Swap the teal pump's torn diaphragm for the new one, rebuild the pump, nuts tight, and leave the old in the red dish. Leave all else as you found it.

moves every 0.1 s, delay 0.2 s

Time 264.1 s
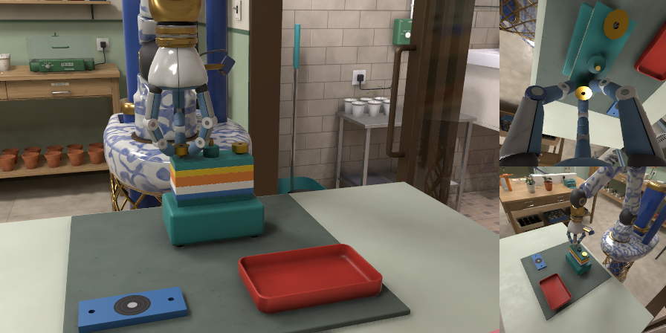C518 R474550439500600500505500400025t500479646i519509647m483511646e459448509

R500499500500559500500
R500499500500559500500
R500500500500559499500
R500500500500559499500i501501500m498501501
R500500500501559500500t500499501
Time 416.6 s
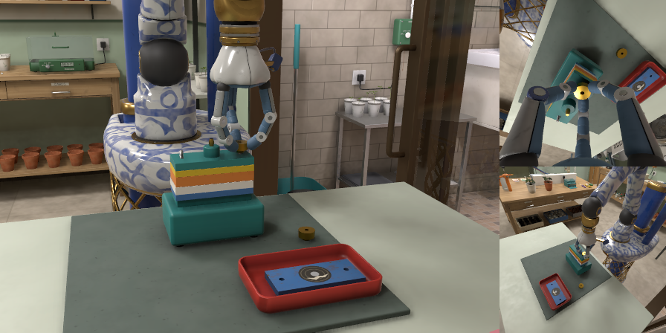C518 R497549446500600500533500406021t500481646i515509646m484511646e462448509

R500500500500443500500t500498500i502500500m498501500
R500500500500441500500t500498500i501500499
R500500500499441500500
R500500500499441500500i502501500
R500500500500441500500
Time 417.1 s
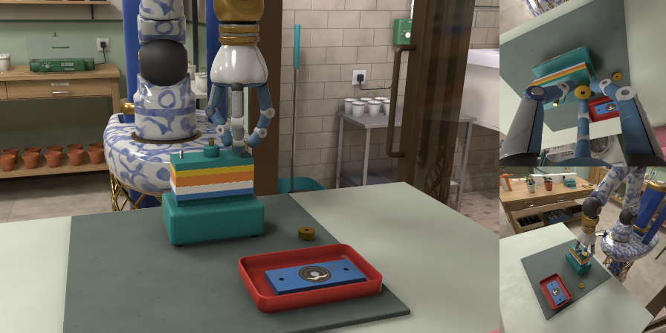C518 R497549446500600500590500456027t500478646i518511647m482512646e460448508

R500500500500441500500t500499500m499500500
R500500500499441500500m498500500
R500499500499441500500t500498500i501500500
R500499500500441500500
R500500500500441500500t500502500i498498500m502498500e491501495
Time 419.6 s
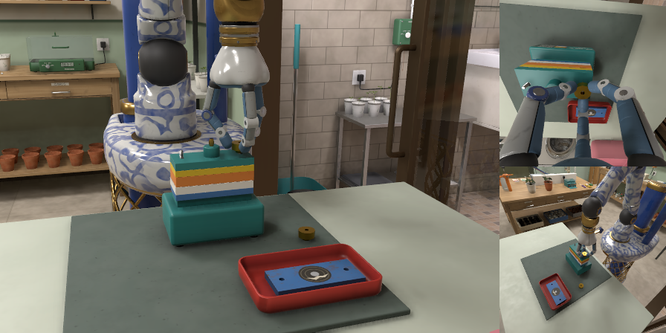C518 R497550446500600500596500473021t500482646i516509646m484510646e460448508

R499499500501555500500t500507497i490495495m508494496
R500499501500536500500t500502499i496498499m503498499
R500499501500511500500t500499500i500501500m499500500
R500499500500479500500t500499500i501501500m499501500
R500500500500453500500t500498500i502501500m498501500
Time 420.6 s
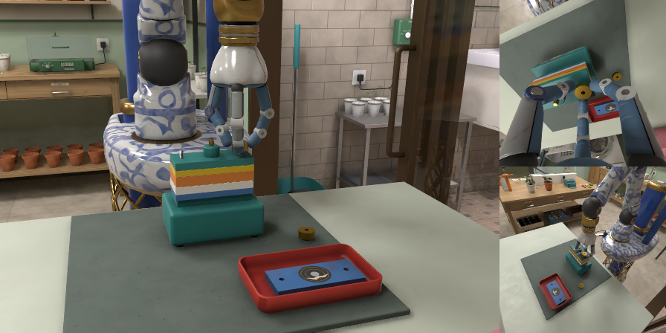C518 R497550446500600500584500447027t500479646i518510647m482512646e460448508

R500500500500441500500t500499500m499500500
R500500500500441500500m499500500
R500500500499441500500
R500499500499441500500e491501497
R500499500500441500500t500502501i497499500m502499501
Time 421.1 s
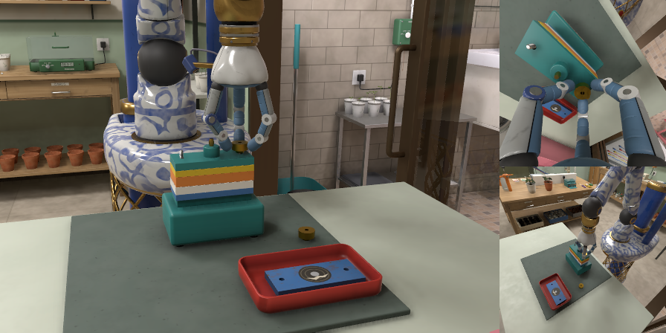C518 R497549446500600500578500562030t500477646i520511647m481512646e458449506

R499500500500441500500t500504501i495498500m504498501
R500500500499445500500m504497500
R500500500499465500500t500505500i495497500m505497500
R500500500500490500500t500504498i496498498m505497497
R500500500501521499500t500507496i492494495m510496495
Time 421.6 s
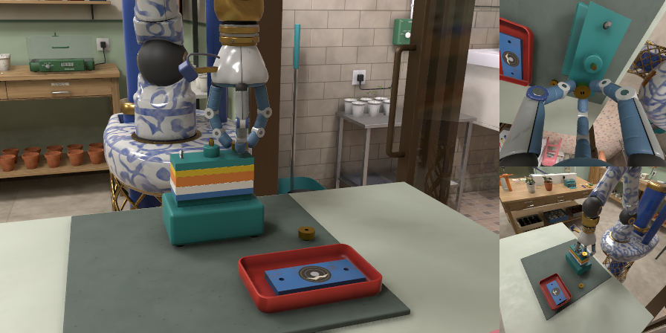C518 R497549446500600500490500599025t500479647i518510647m482511647e454449504

R500500500501546499500t500511494i487491492m515493491
R499499500500557500500t500510495i487493493m514493493
R499499500500559501500m513493493
R499499500501559500500i487493493
R499499500501559500500
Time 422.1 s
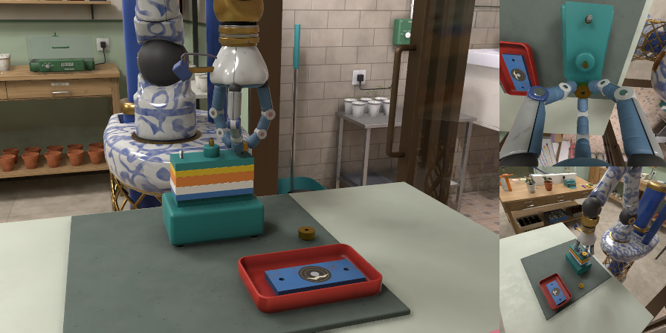C518 R497550446501600500526500597021t500481646i516509646m484509646e456449505

R499499501500559500500
R500499501500559500500
R500499501501559500500
R500499500501559500500
R500499500501559500500
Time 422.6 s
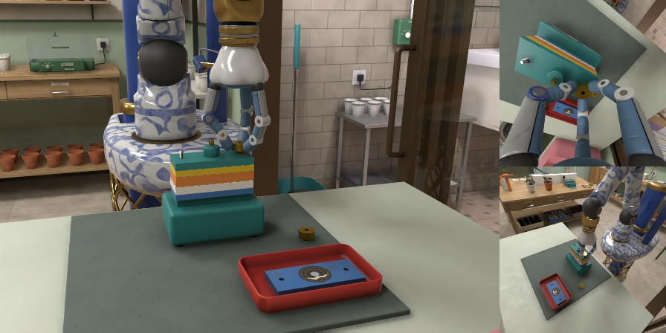C518 R497550446500600499598500518021t500481646i516509646m484509646e459448507

R500499501500559500500
R500499501500559500500
R500499501501555500500t500507497i490495495m510495495
R500499500501536500500t500502499i496498498m503498498
R500499500500511500500t500499500i501500500m499500500
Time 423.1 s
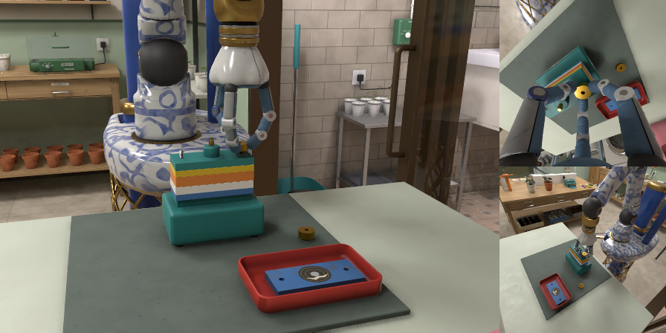C518 R497550446500600499559499419021t500482646i516509646m484509646e461448509

R500499500499479500500t500499500m499501500
R500499500499453500500t500498500i502501500m499501500
R500500501500443500500t500498500i502501500m499502500
R500500501500441500500t500498500m498501500
R500500500500441500500
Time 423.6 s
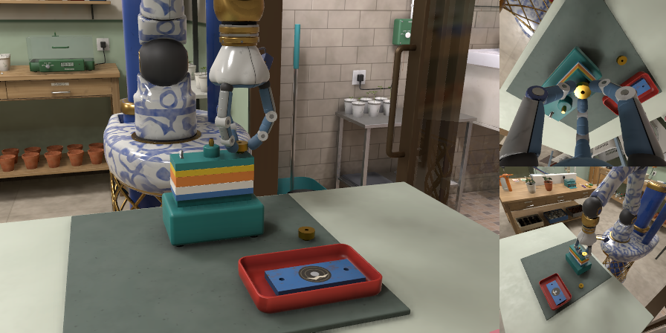C518 R497549446500600499562499422025t500480646i518510647m482510646e461448509

R500500500500441500500
R500500500499441500500i501501500
R499499500499441500500t500499500m499501500
R499499500500441500500i501501500
R500500500500441500500
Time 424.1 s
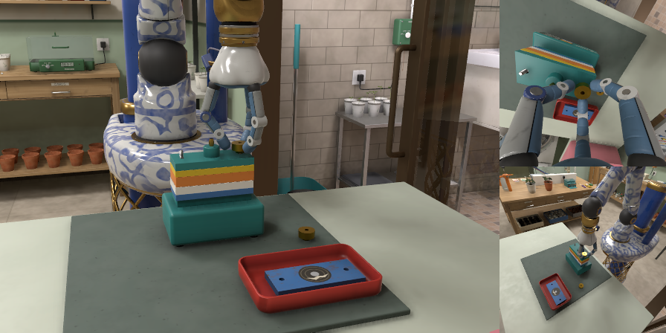C518 R497550446500600500598500522029t500478646i519511647m481511646e459449507

R500500500499441500500t500499500
R500500500499441500500t500502500i497499500m502499500e491501496
R500500500500442500500t500504500i496497500m504497500
R500500499500446500500i496497500
R500499500499466500500t500504500i496497500m504497500
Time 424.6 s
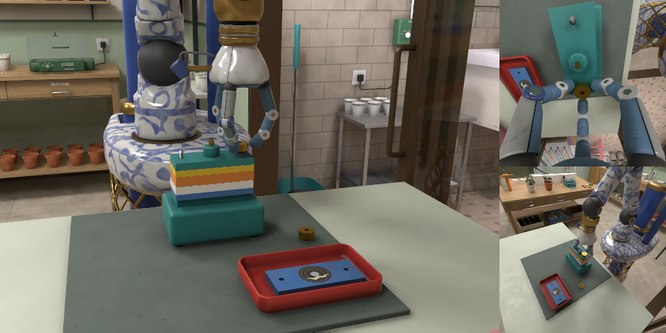C518 R497550446500600500522500597030t500477646i520512647m480512646e456449505

R500499501499488500500t500501500i498499499m502499499
Rt500505497i493496496m507497496
R500500500t500509495i488493493m513495493
R500500500500504500500t500511495i487492493m514494493
R500499500501525500500t500510496
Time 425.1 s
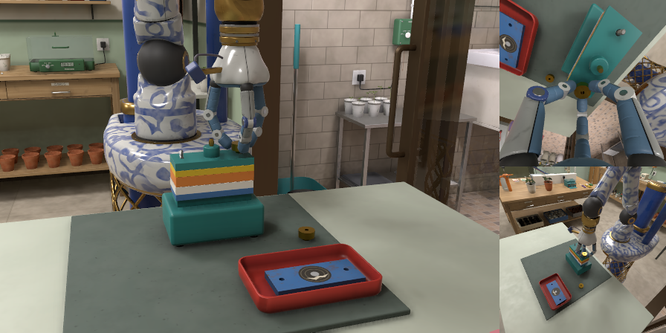C518 R497550446500600499470501595023t500480647i516509647m483509646e454449504

R500499500501547500500
R500499500500556500500i487494494m512494494
R499499500500558500500m511493494
R499499500500559500500
R500499501500559500500
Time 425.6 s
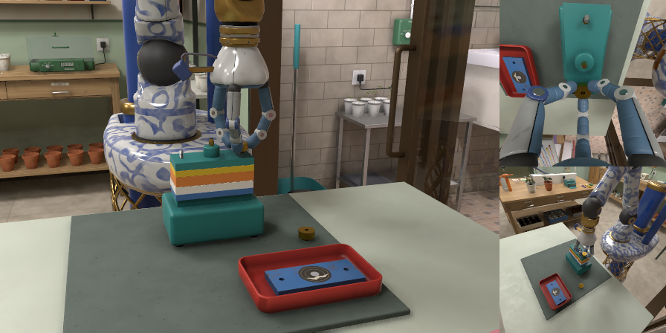C518 R497550446500600500528500596021t500481646i516508646m485510646e456449505

R500499501501558500500
R500500500501558500500
R500500500500558500500
R500499500500558500500
R500499500501558500500
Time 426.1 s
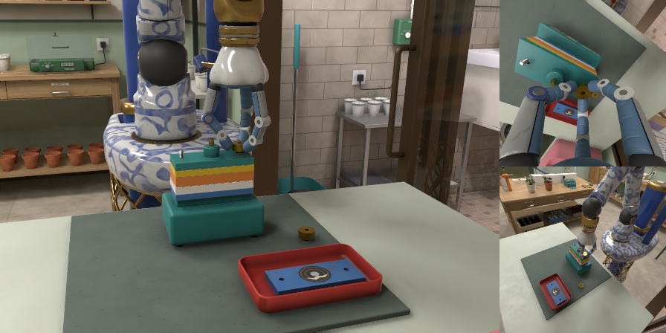C518 R497550446500600500599500517021t500481646i516508646m484509646e459449507

R500500500501559500500
R500500500500559500500
R500499500500555500500t500507497i489496495m508494496
R500499500500535500500t500502499i496499499m503498499
R500500500500510500500t500499500i501500500m499500500
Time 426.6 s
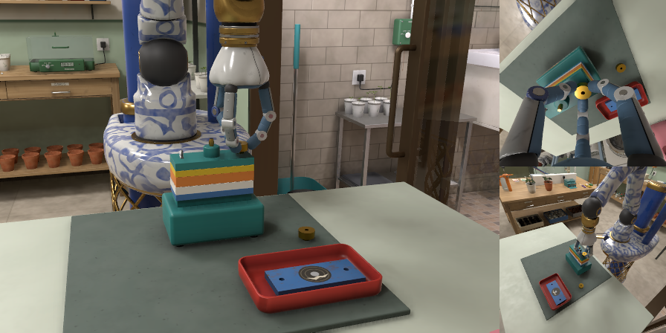C518 R497550446500600500559500419021t500481646i516508646m484509646e461448508

R500500500500479500500t500499500i501501500m499501500
R500500500500454500500t500498500i502501500m499501500
R500500500499443500500t500498500i502501500m499502500
R500500500499441500500
R499499500500441500500
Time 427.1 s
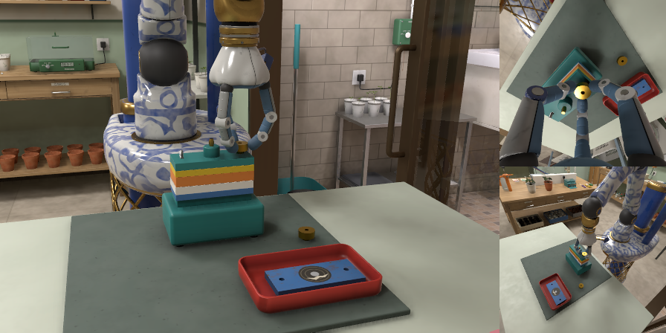C518 R497550446500600500562500421025t500479646i518510647m482510646e461448508

R499500500500441500500t500499500i502501500m498501500
R500500500500441500500
R500500500499441500500t500499500i501501500
R500500500499441500500
R500499501500442500500
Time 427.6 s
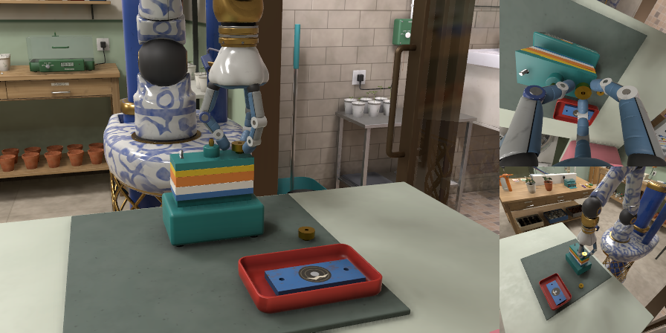C518 R497550446500600500598500522029t500477646i520511647m481512646e459449507

R500499500500441500500
R499500500499441500500t500502501i497499500m502499501e491501495
R500500500499441500500t500504501i495498500m504498501
R500500500500445500500m504497500
R500500500500465500500t500505500i495497500m505497500
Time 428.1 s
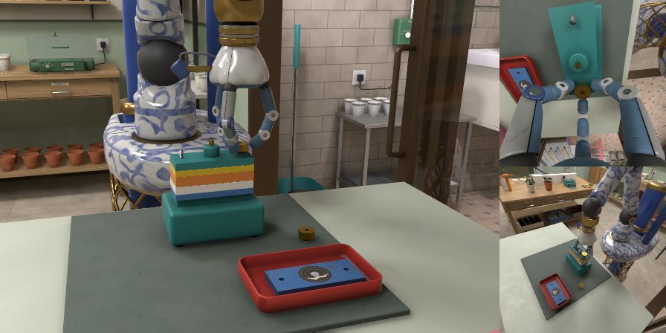C518 R497550446500600500522500597030t500477646i520511647m480512646e456449505

R500500500500490500500t500504498i496497498m504497498
R500500500500521500500t500507496i492495495m509495495
R500500500500546500500t500508495i491494494m510495494
R500499500500557500500t500508496i490495494m510494494
R500499500500559500500t500509496i488495494m511492494
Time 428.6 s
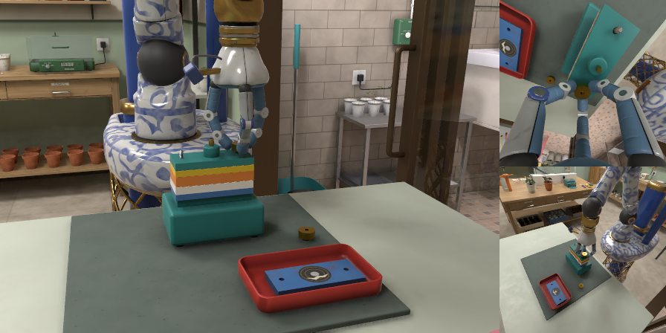C518 R497550446500600500475500597023t500480647i516509647m483510647e454449504

R500499500500559500500i486495493m512491493
R500499500500559500500t500509496
R500499500501559500500
R500499500501559500500
R500499500500559500500
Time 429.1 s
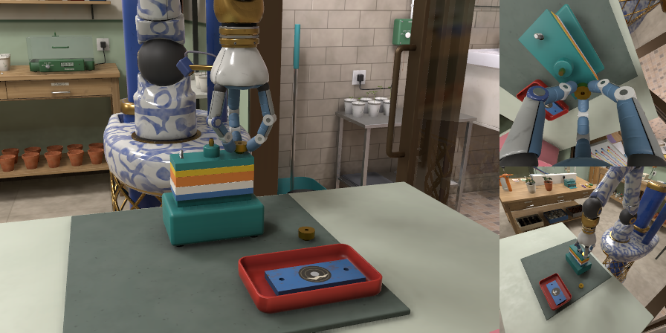C518 R497550446500600500580500559021t500482646i516508646m485510646e458449506

R500499500500559500500
R500499500500559500500
R500499500501559500500
R499499500501559500500
R499499500500555500500t500507497i490497495m509493495
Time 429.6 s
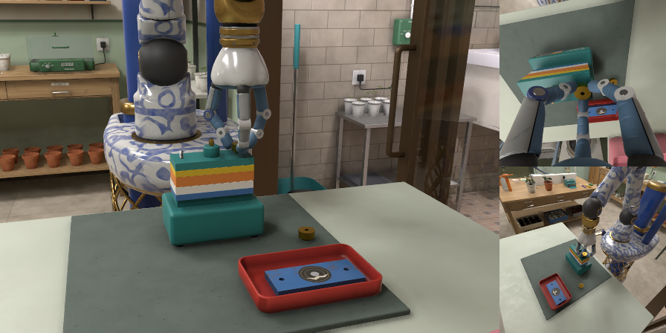C518 R497550446500600500588500453021t500482646i516508646m485510646e461448508

R499499500500536500500t500502499i496499499m503498499
R499499500500511500500t500499500i501500500m499500500
R500499500500479500500t500498500i501500500m499500500
R500499500500453500500t500498500i501501500m498501500
R500500500500443500500t500498500i502501500m498501500
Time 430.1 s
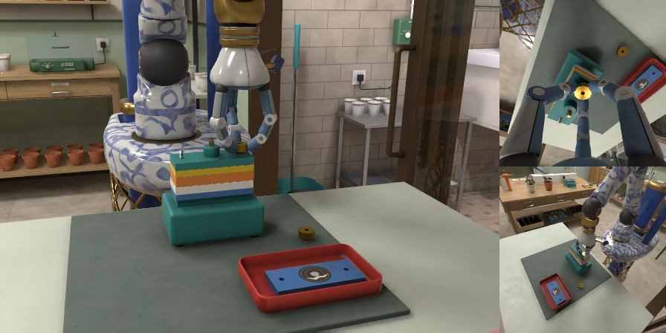C518 R497550446500600500532500405023t500481646i517509646m484510646e462448508

R500500500500441500500m499502500
R499500500499441500500
R499500500499441500500i501501500m499501500
R500499500500441500500t500499500m498500500
R500499500500441500500i501502500
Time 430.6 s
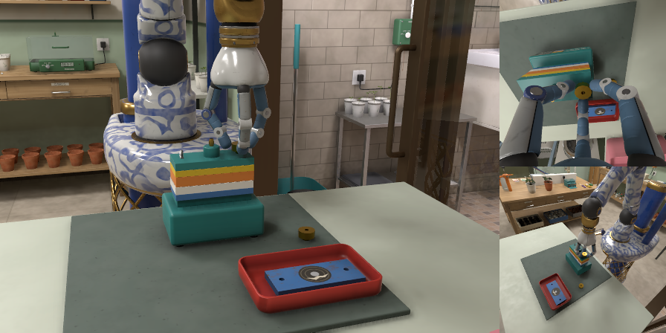C518 R497550446500600500597500477028t500478646i519510646m482512646e460448507

R500500500500441500500t500499500
R500500501500442500500
R500500500499442500500
R500500500499441500500t500502500i498499500m502499500
R500500500500441500500t500504500i496498500m504498500e490502495
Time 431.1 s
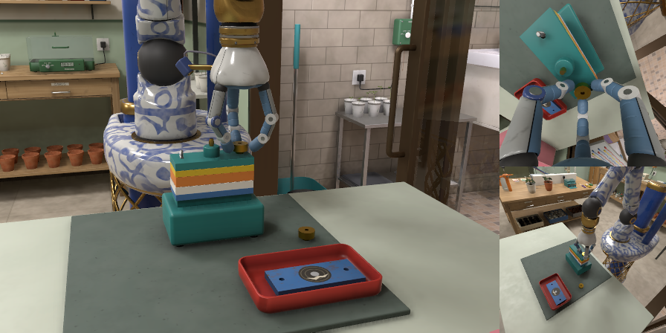C518 R497550446500600500563500578031t500477646i520512646m480512647e458449506

R500500500500445500500
R499499500500466500500t500504500i496498500m504497500
R500499501500488500500t500504500i496497500m504497500
R500500500t500503499i496497498m505497498
Rt500507497i491494495m509495495
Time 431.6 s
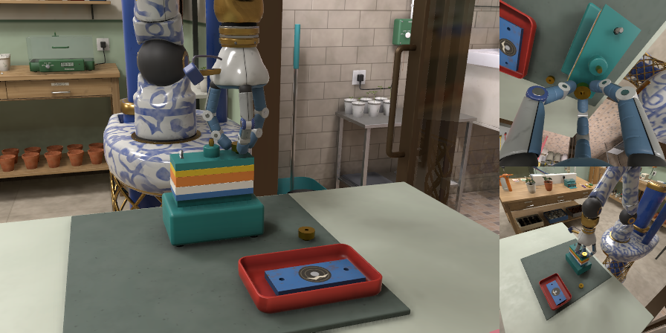C518 R497550446500600500472500596024t500480646i517510647m483510647e454449504

R500500500500505500500t500510495i487492492m514493492
R500500500500525500500t500510495
R500500500500547500500
R500499500500556500500i488494494
R500499500500558500500m511492494
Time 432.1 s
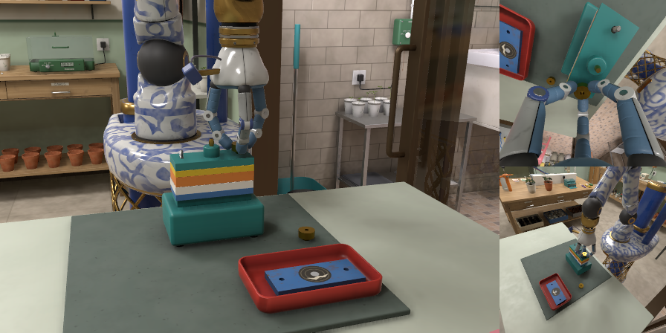C518 R497550446500600500486500599021t500482646i516509646m485510646e454449504

R500500500500558500500
R500499500501558500500
R500499500501559500500
R500500500500559500500
R500500500500558500500i487495494m511491494
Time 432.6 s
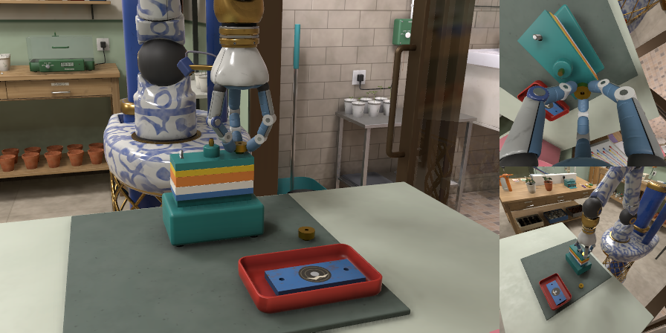C518 R497550446500600500581500558021t500482646i516509646m485510646e458449506

R500499500501558500500
R500499500501558500500
R499500500500558500500
R499500500500559500500
R499500500500555500500t500507497i490495495m508493495
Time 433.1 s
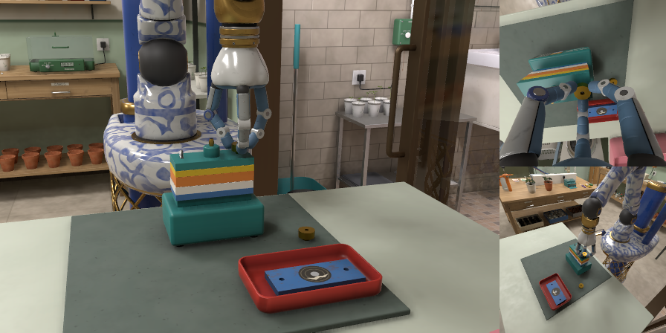C518 R497550446500600500588500453021t500482646i516509646m484510646e461448508

R499499500500535500500t500502499i497498498m503497498
R499499500500510500500t500499500i501500500m499500500
R499500500500479500500t500499500i501501500m499500500
R500500500500454500500t500498500i501501500m498501500
R500500500500443500500t500498500i501501500m498501500
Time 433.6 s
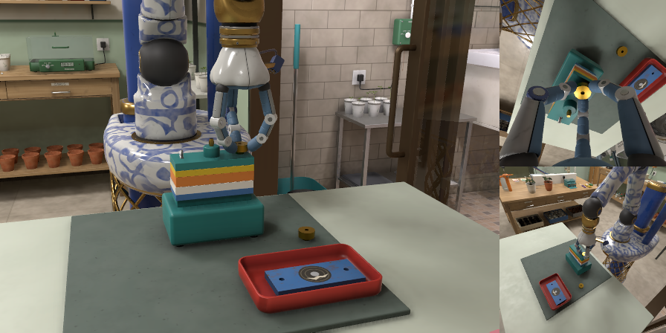C518 R497550446500600499533499406023t500481646i517510646m484510646e462448509

R500500500500441500500t500498500i502501500m498502500
R500500500500441500500
R500500500499441500500m498501500
R500499500499441500500t500499500
R500499500500441500500i501500500
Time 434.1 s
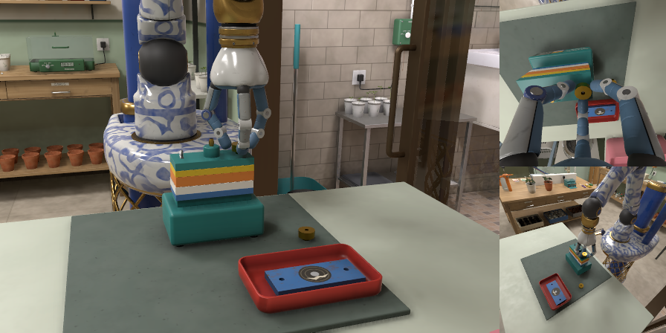C518 R497550446500600500594500467028t500478646i519511646m481511646e460449507

R500500500500442500500t500499500
R500500500499441500500
R499500501499441500500i501501500
R499500500500441500500t500502500i498499500m502499500
R500500500500441500500t500504500i496498500m504497500e491502495
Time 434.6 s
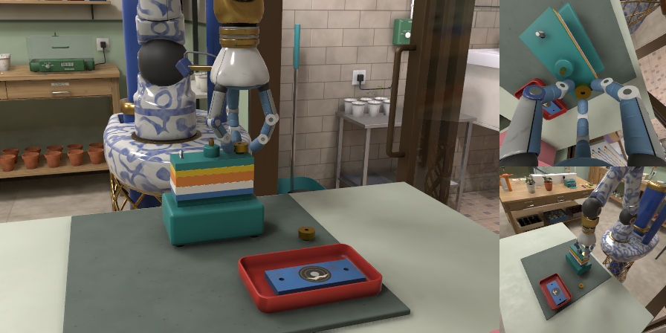C518 R497550446500600500571500570031t500477646i520511646m480512647e458449506

R500500500499445500500
R500499500499465500500t500504500i496498500m504497500
R500499500500490500500t500504500i496498500m501500500
R500500500500521500500t500502499i496498498m504498498
R500500500500546500500t500506497i491494495m509495495
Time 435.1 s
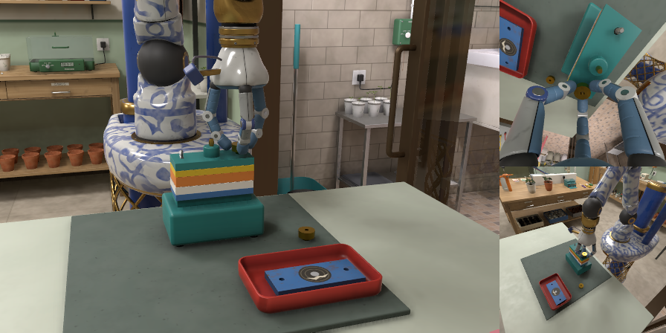C518 R497550446500600499471500596024t500480646i517510647m482510647e454449504

R500500501501557500500t500509495i487492492m514491492
R500500500501559500500i487493493
R500499500500559500500t500509496
R500499500500559500500
R500499500501559500500m511491494
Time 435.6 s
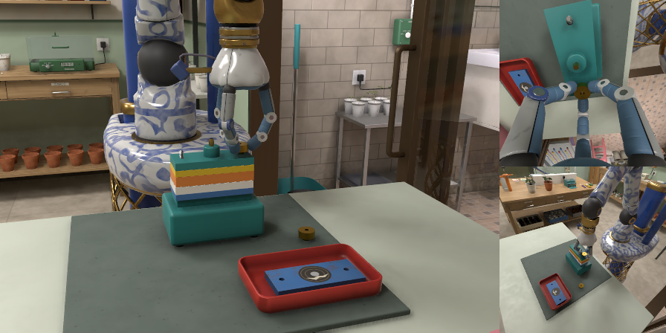C518 R497550446500600500546500589021t500482646i516509646m484510646e457449505

R500499500501559500500
R500499500500559500500
R499499500500559500500
R499499500500559500500
R499499500501559500500
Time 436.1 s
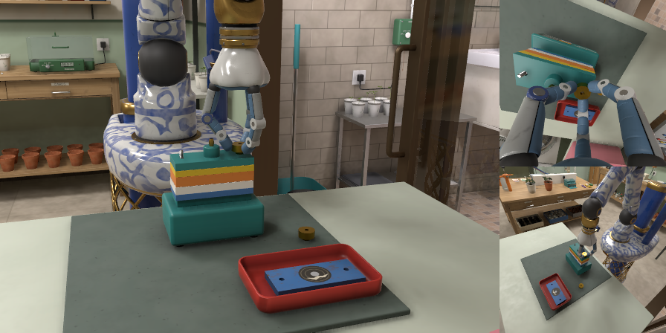C518 R497550446500600500600500496021t500482646i516509646m484510646e460449507

R499499500501559500500
R499500500500555500500t500507497i490495495m508492495
R499499500500536500500t500502499i497498499m503497499
R499499500500511500500t500499500i500501500m499500500
R500500500500479500500t500499500i501501500m499501500
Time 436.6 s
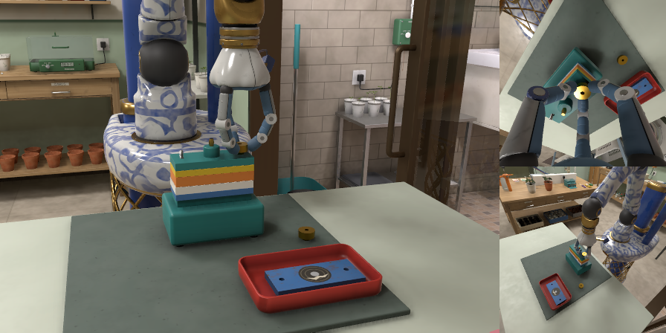C518 R497550446500600500551500414021t500482646i516509646m484510646e462448508

R500500501500453500500t500498500i501501500m498501500
R500500500500443500500t500498500i502500500m498502500
R500500500500442500500m498501500
R500500500499441500500
R499499500499441500500t500499500i501501500m499500500
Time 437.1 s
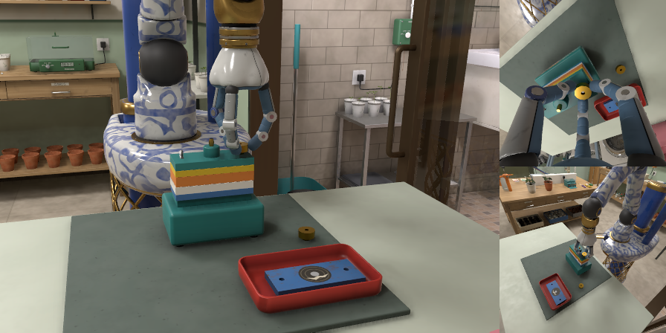C518 R497550446500600500578500437026t500479646i518510647m482511646e461449508

R500499500500441500500t500499500i501501500m499500500
R500500500500441500500t500498500m499500500
R500500500500441500500i501501500
R500500501499441500500m499500500
R500500500499441500500
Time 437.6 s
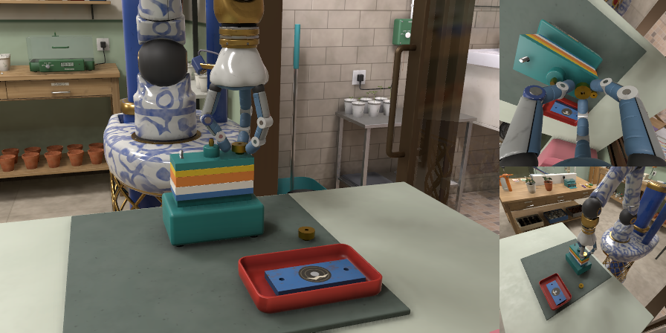C518 R497550446500600500590500543029t500477646i520511647m480512646e459449507

R500499500500441500500t500502500i497499500m502499500e491501495
R500500500500441500500t500504501i496498500m504498500
R499500500499445500500i496498500
R500500501500466500500t500504500i496497500m504498500
R500500500500489500500t500501500i499499500m501500500
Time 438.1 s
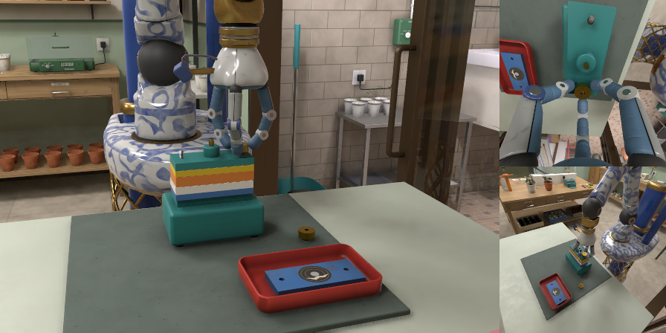C518 R497550446500600500500500600028t500478646i519511647m481511646e455449504

Rt500504498i495497497m505497497
R500500500500500500500t500507497i491494495m509494495
Rt500508497i490494495m510494495
R500499500500504500500t500509496i489493494m511493494
R500499500500524500500t500513494i484490491m517490491
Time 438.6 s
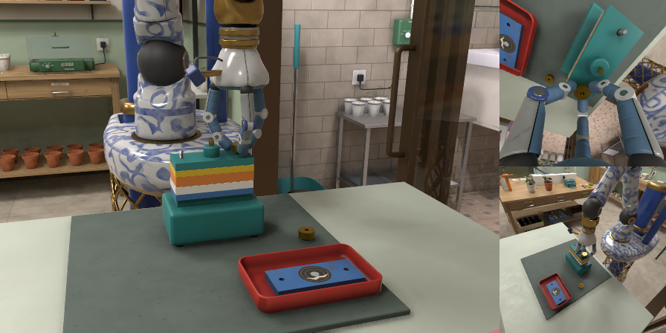C518 R497550446500600500470500595022t500481646i515509646m483510646e454450504

R500499500500546500500t500514493i483490490m518489490
R500499500500555500500t500515493i481489489m518488489
R500499500500557500500t500517491i479488486m520487487
R500499500501557500500t500518491i478487486m521486487
R500499500501557500500
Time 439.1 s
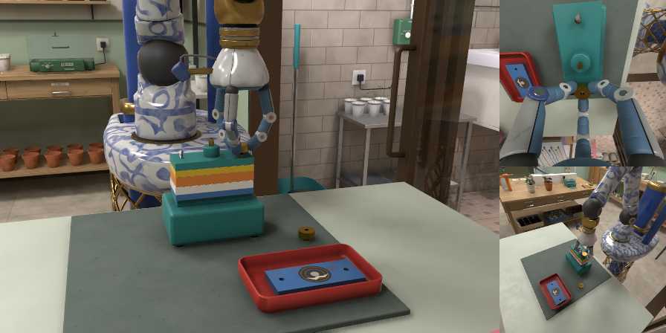C518 R497551446500600500527500596020t500482646i515509646m485510646e456449505

R499499500500557500500i479487486
R499499500500557500500
R499499500500557500500
R499499500501557500500
R500499500501557500500
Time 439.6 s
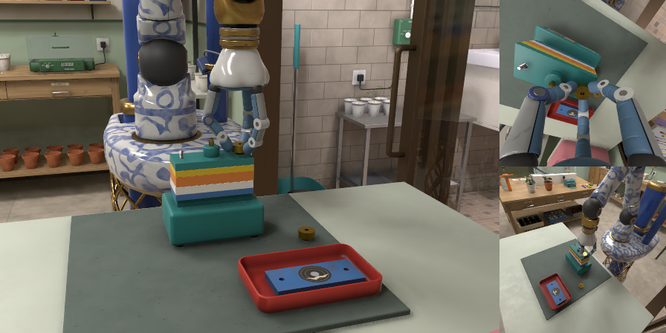C518 R497551446500600500599500511019t500482646i515509646m485510646e459449507

R500499500500553500500t500517491i478488486m519484486
R499499501500533500500
hold
R500499501i476490486m517482487
R500499501
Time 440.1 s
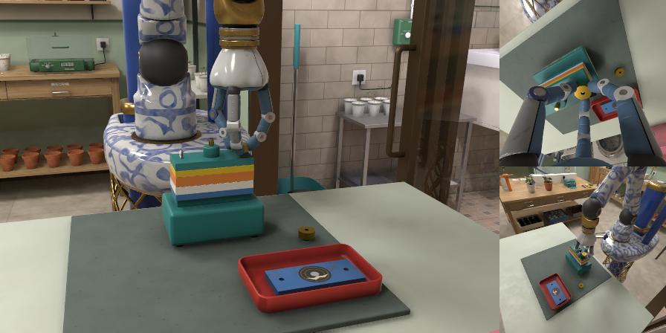C518 R497551446500600500575500434020t500482646i516508646m487511646e461448508

R500499501500500500500
hold
R500499501500499500500t500513494i481492490m514488491
R500499501500493500500t500505498i493497497m505495497
R500499501500488500500t500499500i501500500m499500500
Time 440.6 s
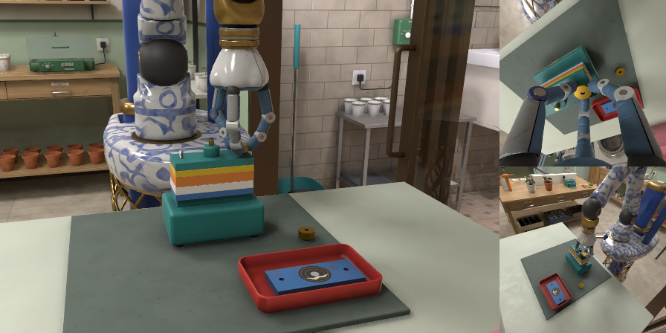C518 R497551446500600500575500434020t500482646i516508646m486511646e461448508

R500499501500492500500t500499500i501500500m499500500
R500500501500497500500t500498500i502500500m499501500
Rt500498500i502500500m499501500
Rt500495500i505502500m496502500
Ri504503500m494501500
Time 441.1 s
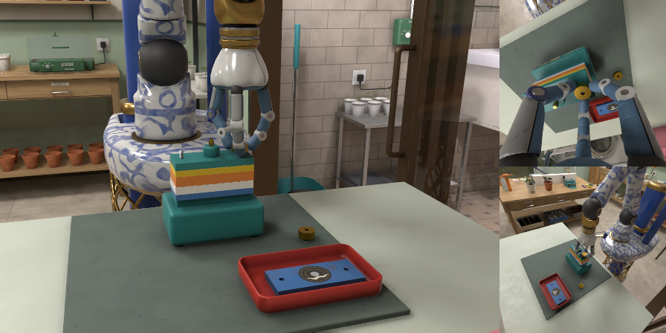C518 R497550446500600500582500443025t500480646i518509646m484512646e461448508

Rt500496500
R500498499
R500493500i501501500m499500500
R500487500t500498500i501501500m499500500
R503481499500501500500i501501500
